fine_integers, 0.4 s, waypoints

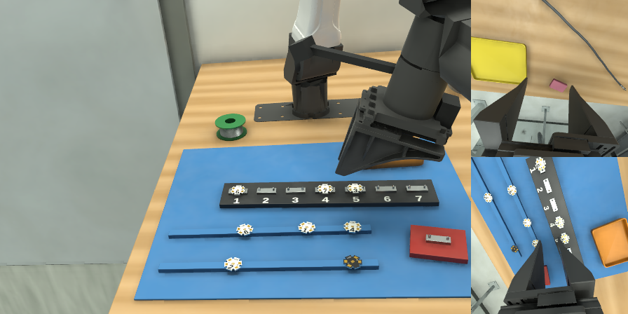R 350 -268 897, -2 -29 -96, -98 18 -3, 29. L 398 297 948, 3 -1 -100, 8 100 -1, 75. Camera 885 -318 1240, -84 -13 -52, -9 99 -11
34983,-26791,89719,18591,-22514,3150,2864,39789,29704,94818,1218,31057,-210,7500

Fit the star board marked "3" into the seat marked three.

32217,-25268,86134,18943,-19490,4964,2862,39789,29704,94818,1218,31057,-210,7500
